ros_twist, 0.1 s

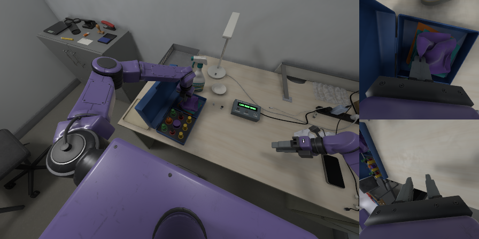R 449 -338 120, -6 56 -83, 7 -82 -56, 34. L 564 201 69, 7 4 -100, -3 -100 -4, 3. Base. Head 25 62. Camera 108 27 698, 43 20 -88, 42 -91 0

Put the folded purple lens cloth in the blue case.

right_twist: {linear: {x: 0.000, y: 0.000, z: 0.000}, angular: {x: 0.00, y: 0.00, z: 0.00}}
right_gripper: {position: 0.034}
left_twist: {linear: {x: -0.001, y: -0.003, z: -0.025}, angular: {x: 0.05, y: -0.02, z: 0.00}}
left_gripper: {position: 0.000}
cmd_vel: {linear: {x: 0.000, y: 0.000}, angular: {z: 0.00}}
head: {pan: 0.00, tilt: 0.00}
